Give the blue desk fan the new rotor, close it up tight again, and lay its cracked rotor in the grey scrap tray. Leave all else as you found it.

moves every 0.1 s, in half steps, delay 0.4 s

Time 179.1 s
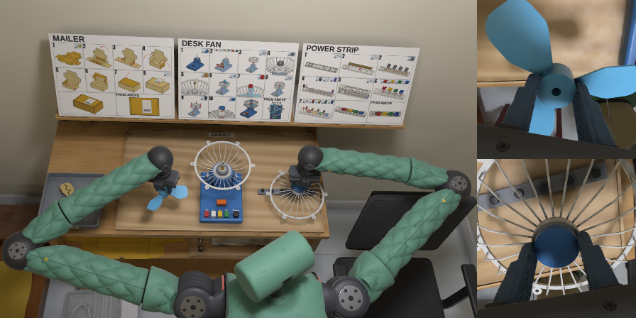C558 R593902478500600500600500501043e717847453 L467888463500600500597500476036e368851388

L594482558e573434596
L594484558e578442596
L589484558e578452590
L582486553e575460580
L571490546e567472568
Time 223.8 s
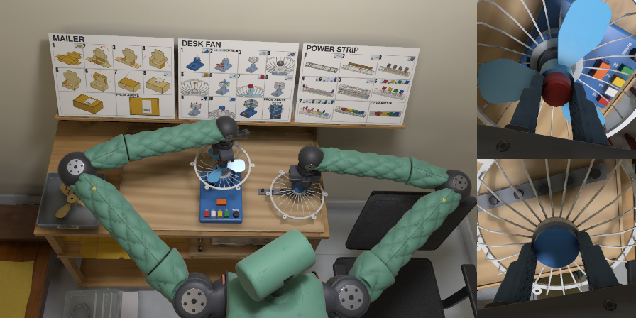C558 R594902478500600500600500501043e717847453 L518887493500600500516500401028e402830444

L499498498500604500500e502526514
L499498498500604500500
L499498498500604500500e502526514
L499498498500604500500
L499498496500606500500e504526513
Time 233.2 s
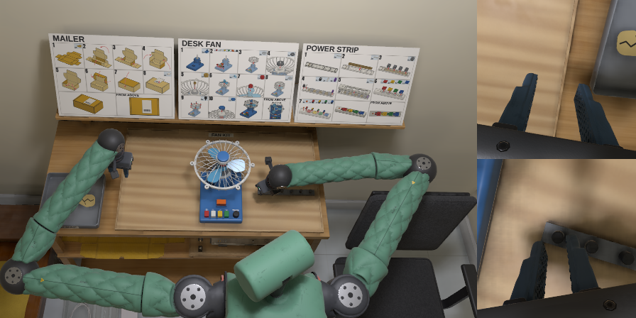C558 R561925487484595527586500551021e695856473 L423889477500600500400500508040e363871372

R498524507
R500520506
R501510502
hold
R501496498500498500500
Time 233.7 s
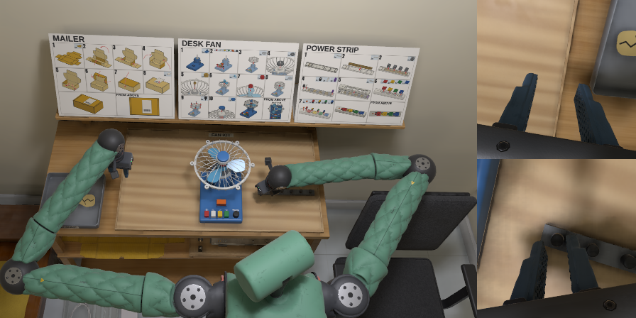C558 R561926487484595527586500551021e695857474 L423889477500600500400500508040e363871373

R501496498500498500479
hold
hold
R502498499
hold
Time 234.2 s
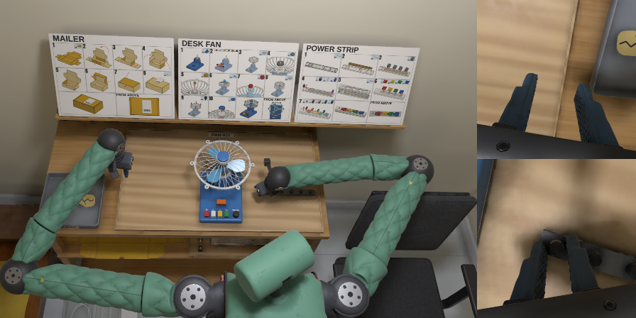C558 R561930488484595527586500551021e694859475 L423889477500600500400500508040e363871372

hold
hold
R501482498
R501466496
R501454489
R501446481e497470497
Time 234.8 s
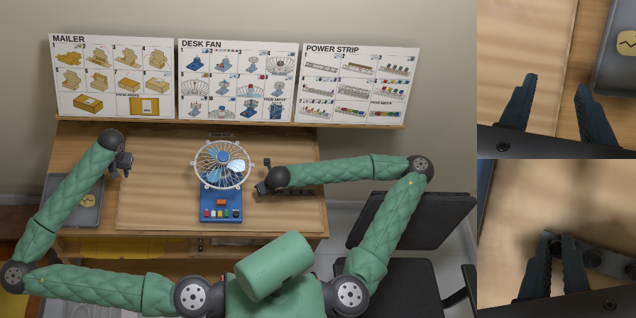C558 R561930488484595526586500551012e694859474 L423889477500600500400500508040e363871372

R499432467e495460495
R495420454e490450495
R494410443e488446493
R490404443e484442494
R476404446e469436501
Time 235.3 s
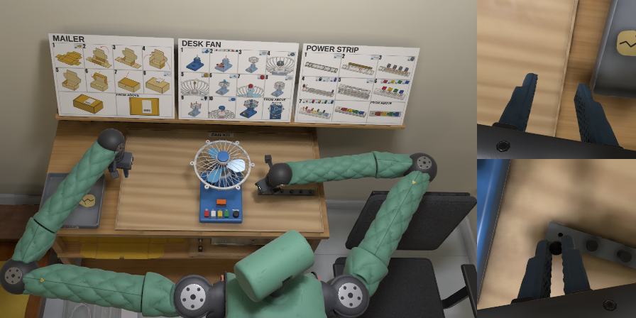C558 R561919486484595527586500551012e695854473 L423889477500600500400500508040e363871372

R460410455
R439416468
R425428478
R421440487
R431456493e426466523
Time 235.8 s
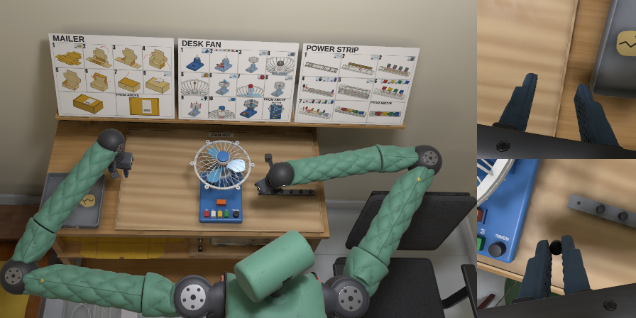C558 R557896472484595527586500551012e691838471 L423889477500600500400500508040e363871372

R447476496
R465496500
R480512504
R490520507
R497514503
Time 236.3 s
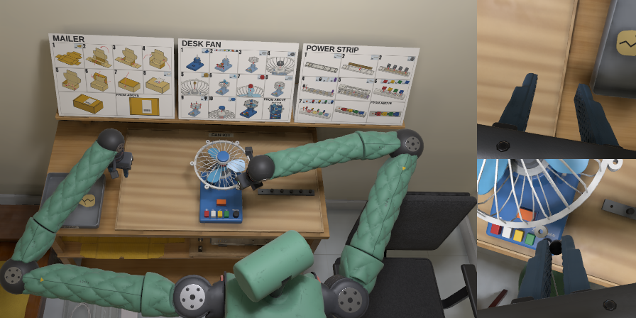C558 R539881468485595526586500551012e671824477 L423890477500600500400500508040e363871373

hold
hold
R501496498
R502498499
R502504499
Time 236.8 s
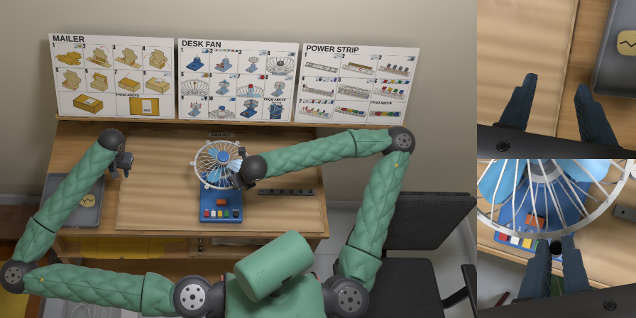C558 R533883469484595526586500551012e665824479 L423889477500600500400500508040e363871373

R501512498
R501514498
R501512498
hold
R501502498
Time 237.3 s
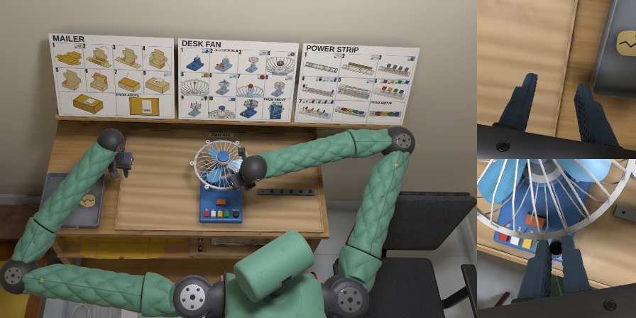C558 R533884469484595526586500551012e665825480 L423889477500600500400500508040e363871373

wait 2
R501508498
R501514498
R501516498
R499518498e496510507
hold
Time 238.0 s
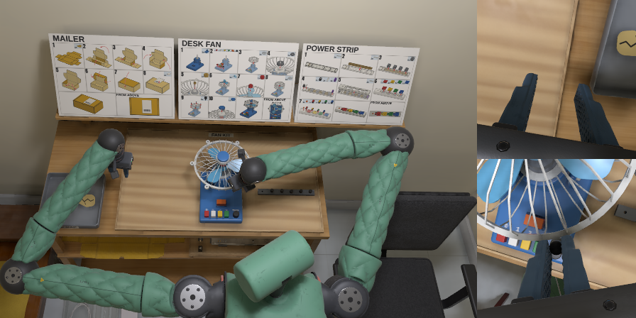C558 R533886469484595527586500551012e664826480 L423889477500600500400500508040e363871373

hold
R501502498
R501496498
R501494498
hold
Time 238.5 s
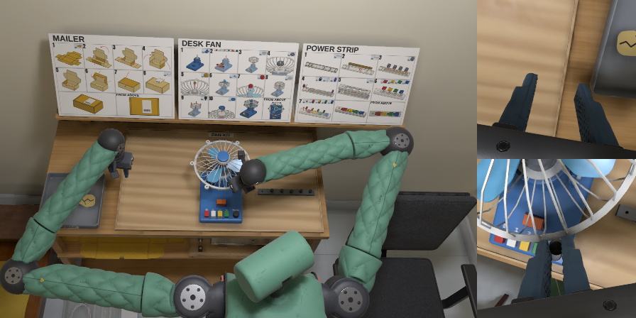C558 R533888469484595527586500551012e664826481 L423889477500600500400500508040e363871373

hold
hold
R501494498501500502510
R501494498501500502509
hold
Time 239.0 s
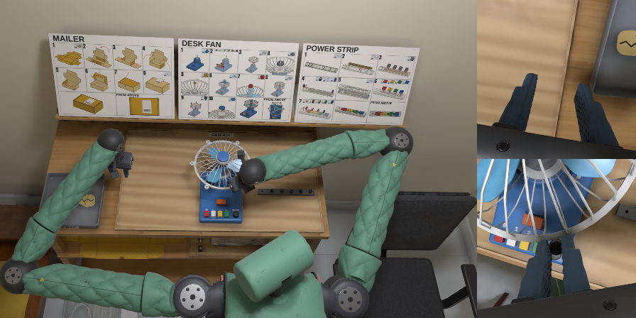C558 R533888469485595526586500551012e664826481 L423889477500600500400500508040e363871373

hold
R503496497
R505484495
R508470491
R514466490
R521472494502502499500
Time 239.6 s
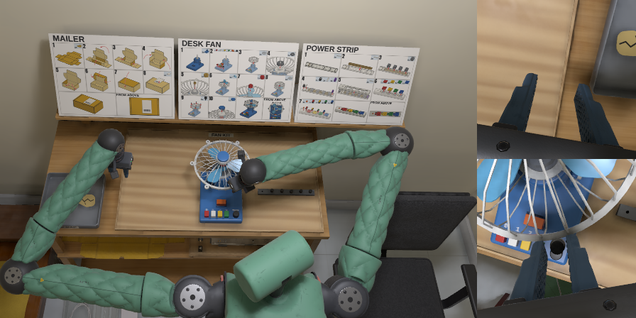C558 R533888469484595527586500551021e664826481 L423889477500600500400500508040e363871373

R534488503504504501500
R549506513505504503500
R569524524507504504500e573532479
R582536533510506505500e587542471
R586552531510508505500e589554470
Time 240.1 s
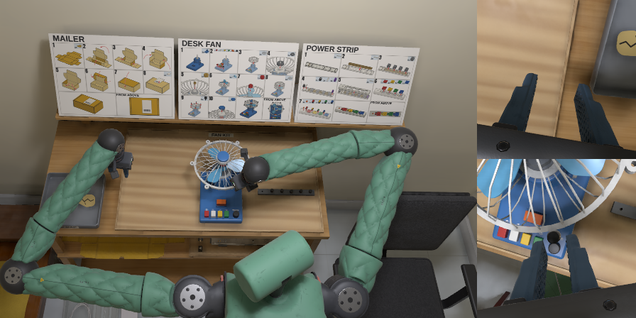C558 R535882468484595527586500551021e667824478 L423889477500600500400500508040e363871373

R579566527510508505500e582564474
R570576526512508505500e569566478
R561582524512508505500e559570481
R559586523512508505500e557572480
R554582522512506505500e550568477
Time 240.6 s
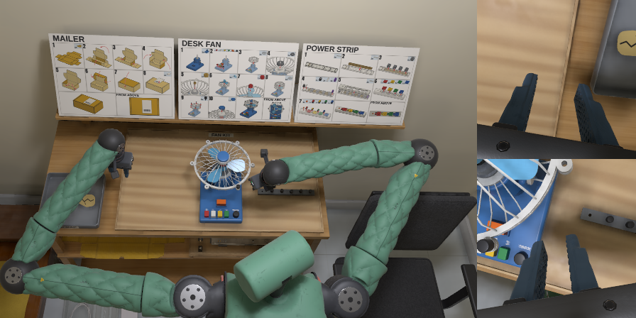C558 R553890475482592535589500546021e688832471 L424889477500600500400500508040e363871373

R540576524509504504500
R521566523505504503500
R508548521
R500530515
R500512506
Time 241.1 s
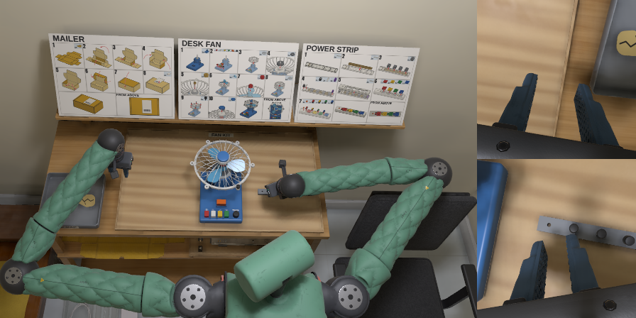C558 R569912482480587545592500540021e705850465 L423889477500600500400500508040e363871373

hold
R501498498
R501498498
hold
hold
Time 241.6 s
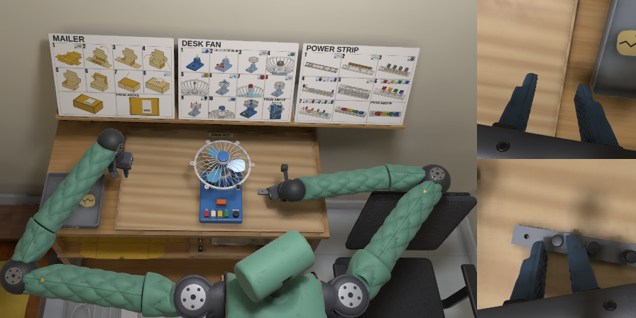C558 R571924487480586547592500539021e707859465 L423889477500600500400500508040e363871372

hold
R502498499
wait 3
R497508505
R495520510499500498500
R495524512
R496518509498500501500
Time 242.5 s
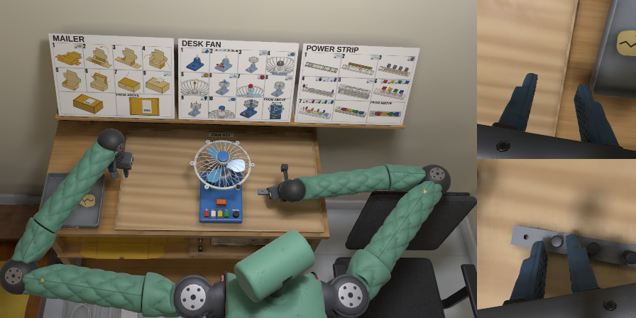C558 R572924487480586547592500539021e707859465 L423889477500600500400500508040e363871373

R499510504498500501500
hold
hold
R501496498500500500479
hold
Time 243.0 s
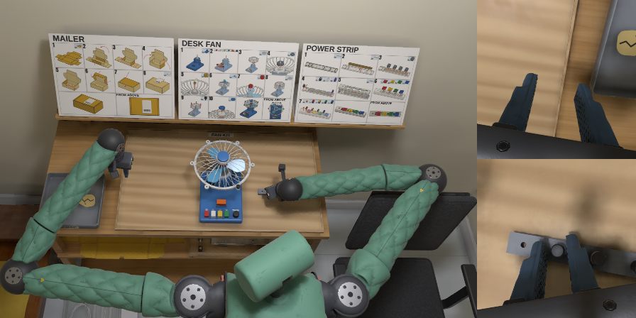C558 R570929490481586547592500539021e705862467 L423889477500600500400500508040e363871373

hold
R502498499
hold
hold
R502484499
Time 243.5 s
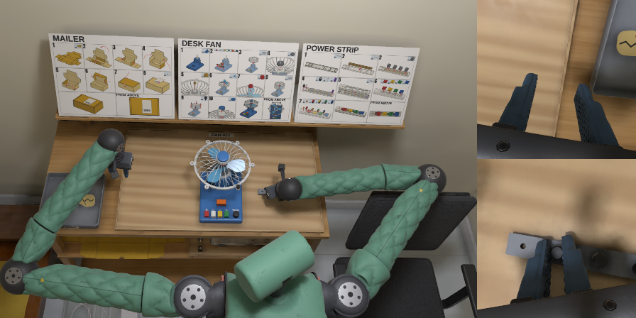C558 R570930490481587546592500539013e705862467 L423889477500600500400500508040e363871373

R502466499e498478499
R498444501e495462497
R496426499
R492410500
R490396503
R491392505e490444495
R490390503e488440493
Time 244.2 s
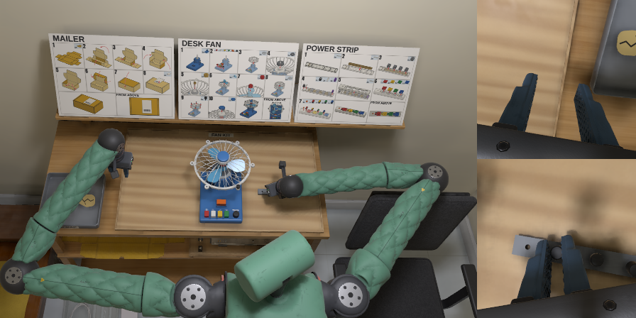C558 R570923490481587546592500539013e705857466 L423889477500600500400500508040e363871373

R487390504502500501500e482444495
R479394508e475446499
R466398514
R455408517
R438420524
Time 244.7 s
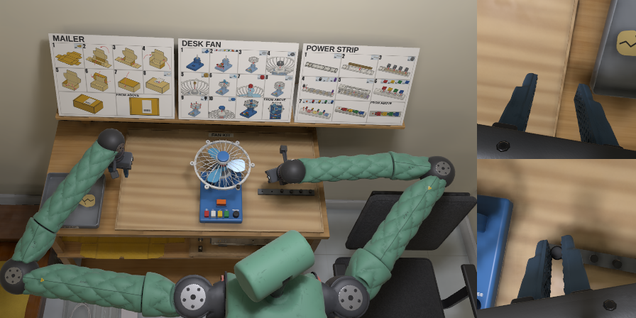C558 R567897491481587546592500539012e704842464 L423889477500600500400500508040e363871373

R426434532e419458538
R414454535
R407470537
R405486538
R405492540502500501500e400490543
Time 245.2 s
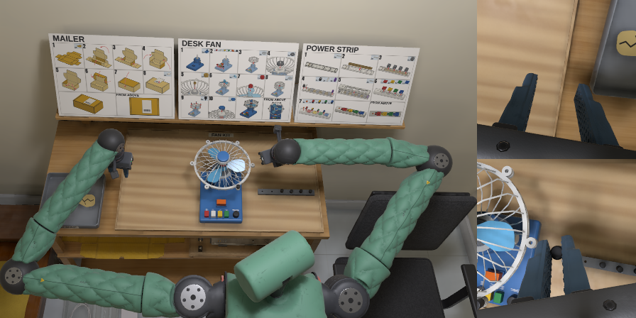C558 R556872496480586547592500539012e693828466 L423889477500600500400500508040e363871373

R407496539
R407498537
R416504533
R427512529
R443532525
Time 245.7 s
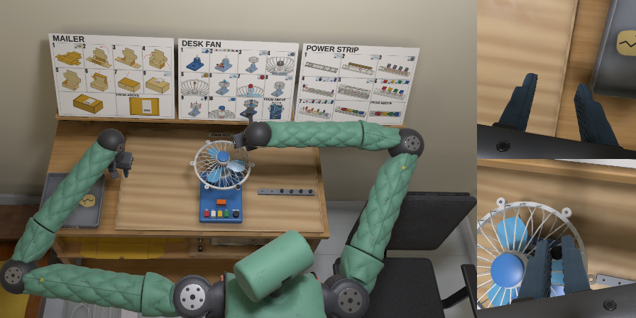C558 R531865506481586547592500539012e668821477 L423889477500600500400500508040e363871373

R456550519
R466560518e455532523
R474556520
R484542517
R493528510
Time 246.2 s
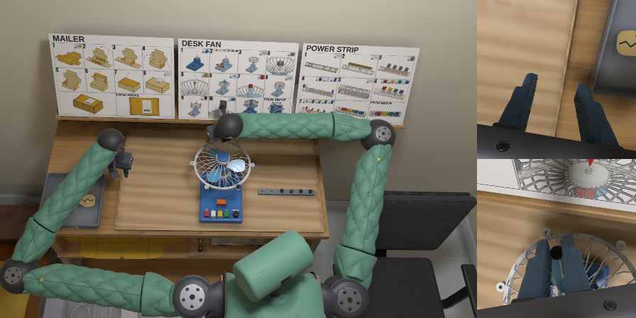C558 R509869515480586547592500539012e647822484 L423889477500600500400500508040e363871373

R499512502
R502502499
hold
hold
hold
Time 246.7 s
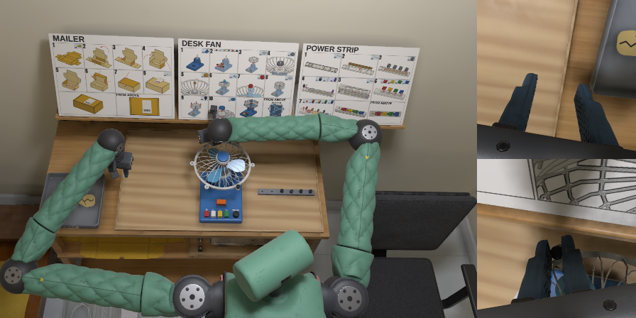C558 R502882520480586547592500539012e640828488 L423889477500600500400500508040e363871373

hold
R501504498
R501512498
R503514497
R503512497
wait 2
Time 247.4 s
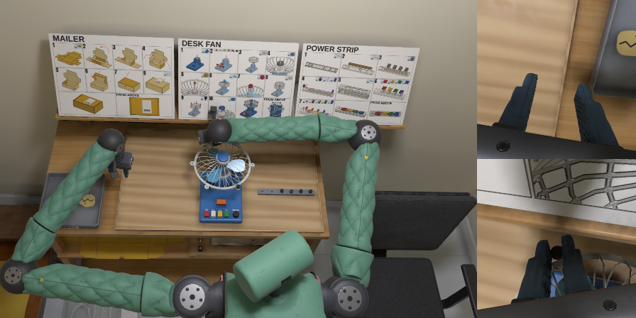C558 R502883520480586547592500539012e640829488 L423889477500600500400500508040e363871373

hold
R502508499
R502514499
R500518500
R501518502
R501518502
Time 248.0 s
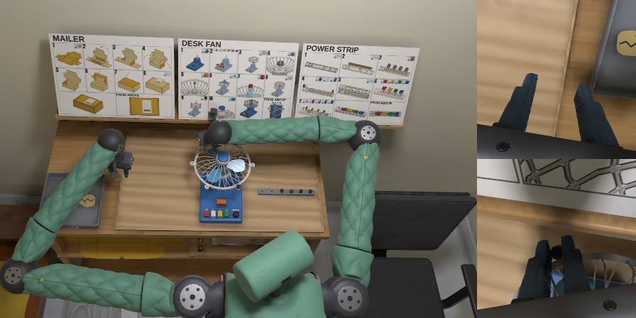C558 R503886520480586548592500539012e640830489 L423889477500600500400500508040e363871373

hold
hold
R502502499
R502496499
R502494499
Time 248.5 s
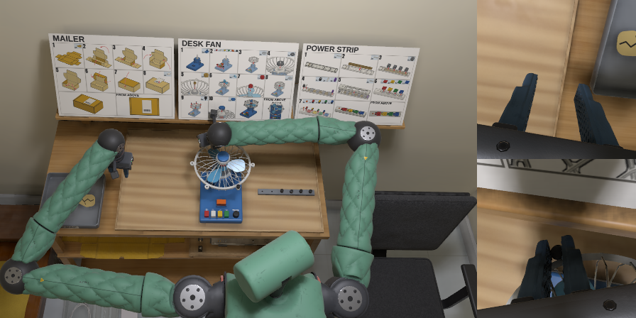C558 R503888520480586548592500539012e640831489 L423889477500600500400500508040e363871373

hold
R501494498502500501500
hold
R502494499502500501510
R502494499500500500509
hold
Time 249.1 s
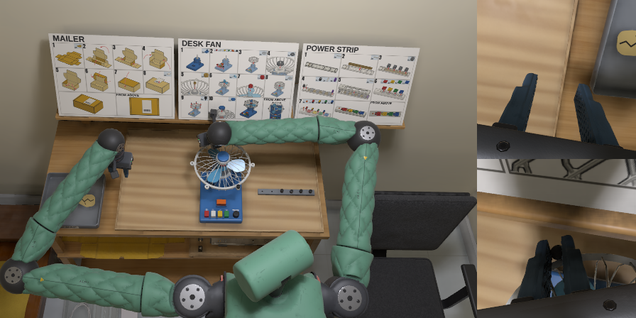C558 R503888520480586547592500539012e640831489 L423889477500600500400500508040e363871373

hold
R503496495
R505484490
R510470483
R518450476500504500500
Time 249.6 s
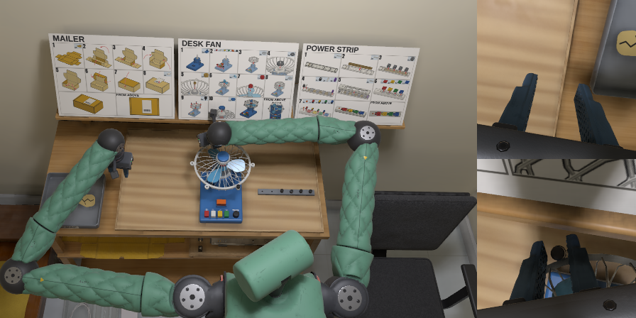C558 R502888520480586547592500539021e640831489 L423889477500600500400500508040e363871373

R530434473500506500500
R542428471500510500500
R552436472500514500500
R563454472500516500500e536472479
R572474467500516500500e544478479
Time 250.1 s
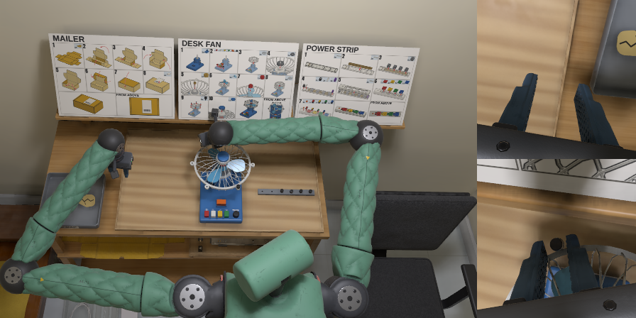C558 R504884518480586547592500538021e641828488 L423889477500600500400500508040e363871373

R585488463498518501500e554488478
R598494457498520501500
R603498454498520499500
R605498451498520499500
R601500452499520498500
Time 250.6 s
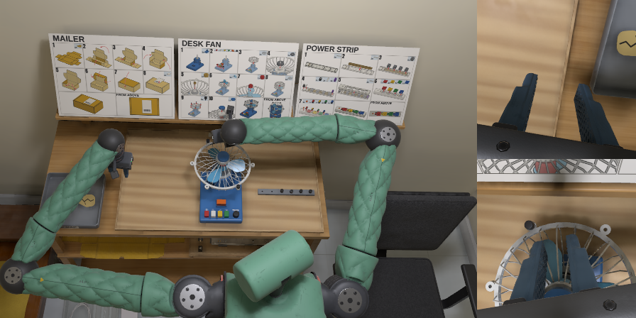C558 R519869510486586550596500526021e653819481 L423889477500600500400500508040e363871373

R601502452499520498500e571500463
R601514454498522501500e570506461
R596528456498524501500e564516469
R586548461498524499500e550524479
R574566466498524499500e537530491
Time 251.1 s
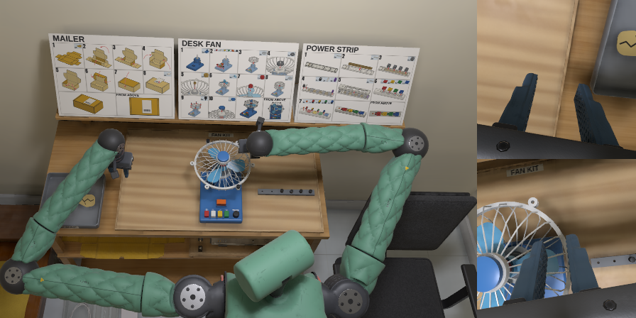C558 R545868499495586551600500508021e674817472 L423889477500600500400500508040e363871373

R557584473498524499500e524538505
R544594479498524501500e511544516
R531602485498522501500e497548526
R524602489500520500500e486550531
R520604490500518500500e483554534
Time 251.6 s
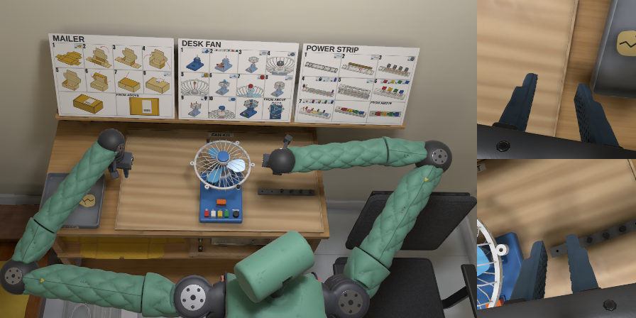C558 R567877489505587550599500490021e691821464 L423889477500600500400500508040e363871373

R519602493498518501500e487560533
R516588499498514501500e491556527
R517572508500508500500e493548519
R513550511
R509530510
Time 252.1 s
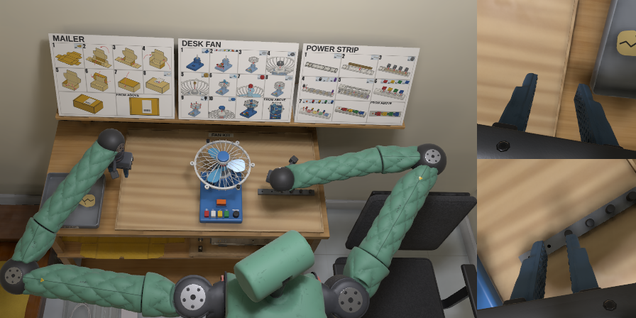C558 R577903485515587547595500469021e692833469 L423889477500600500400500508040e363871373

R505514505500500500500
hold
hold
hold
R504508505
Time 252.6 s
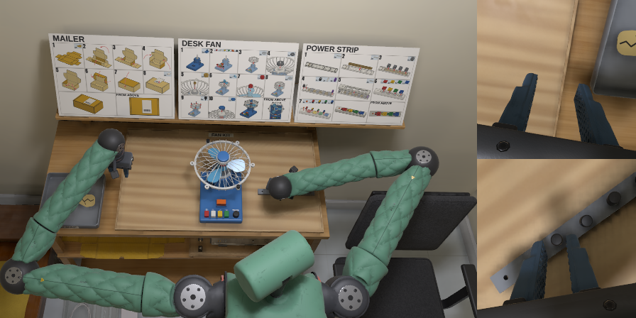C558 R581924487519587545592500461021e692844473 L423889477500600500400500508040e363871373

R505518511
R508522512
R507518510
R504510505
hold
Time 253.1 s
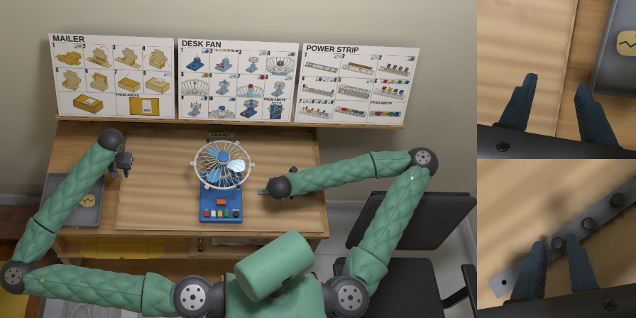C558 R581925488519587545592500461021e692845473 L423889477500600500400500508040e363871373

hold
R501498498500500500479
hold
hold
hold
hold
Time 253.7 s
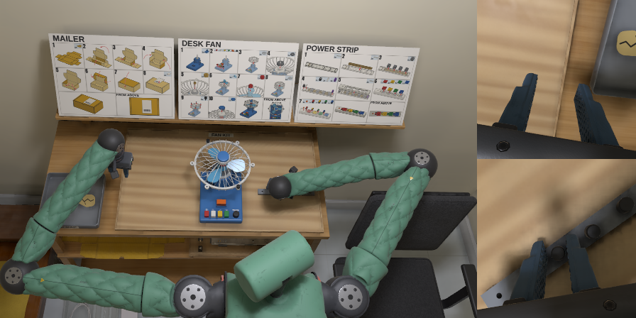C558 R582929490519587545592500461021e692847473 L423889477500600500400500508040e363871373

hold
R501482498
R501468498
R496458501
R491452505e489472499
R480440510e480466504
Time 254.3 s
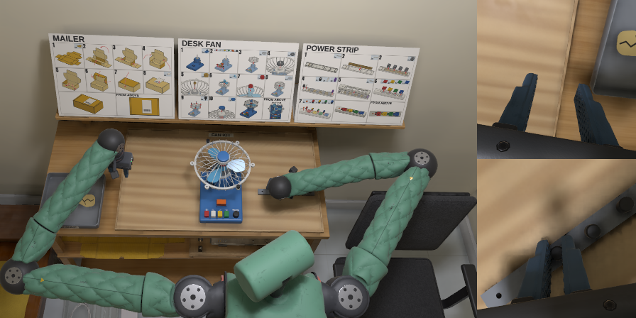C558 R582929490519587545592500461012e692847473 L423889477500600500400500508040e363871373

R470430517e471460506
R462420521e465456508
R457412523e463456509
R455410525e459460510
R453412526e453458509
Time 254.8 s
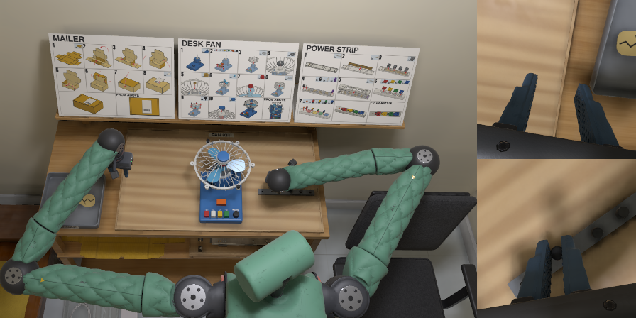C558 R578917492519587545592500461012e691841472 L423889477500600500400500508040e363871373

R446420530e446460514
R439428534
R430438539
R425448542
R420460546
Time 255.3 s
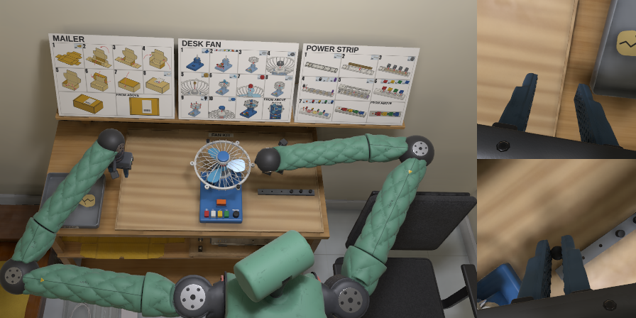C558 R566894499519588544592500461012e681828473 L423889477500600500400500508040e363871373

R420470546
R428480539e422494525
R441486534
R461496530
R478510525
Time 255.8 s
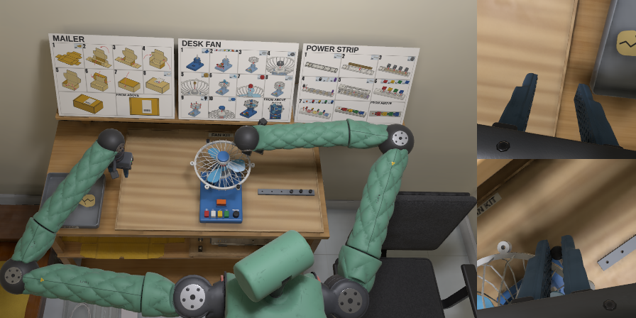C558 R545880511519588544592499461012e662820479 L423889477500600500400500508040e363871373

R493518519
R503518512
R505510505
hold
R501498498
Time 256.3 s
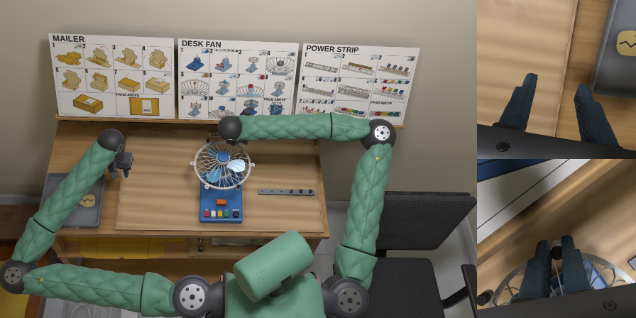C558 R532880519519587544592499461012e648820483 L423889477500600500400500508040e363871373

hold
hold
R501502498
R503506497
R503510497
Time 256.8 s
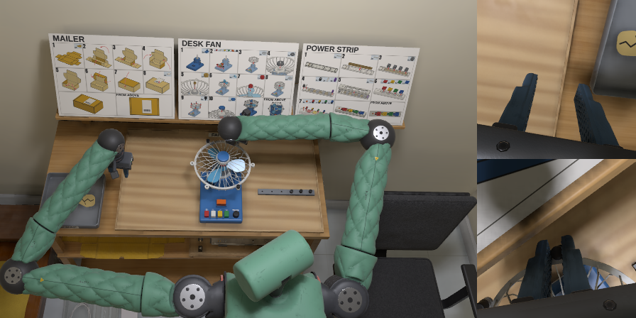C558 R533883521519587545592500461012e648822484 L423889477500600500400500508040e363871373

R501510498
R501508498
R501508498
hold
hold
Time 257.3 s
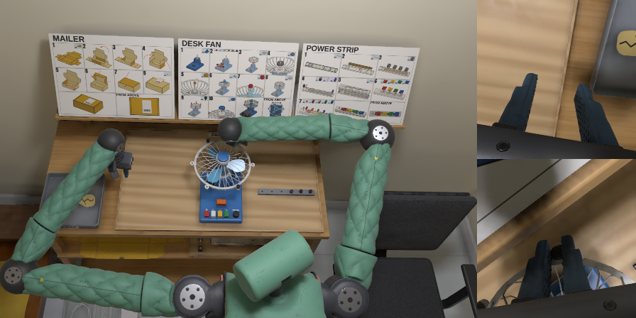C558 R533885520519587545592500461012e648822484 L423889477500600500400500508040e363871373

hold
R501508498
R502514499
R502516499
R504518499
R504516499
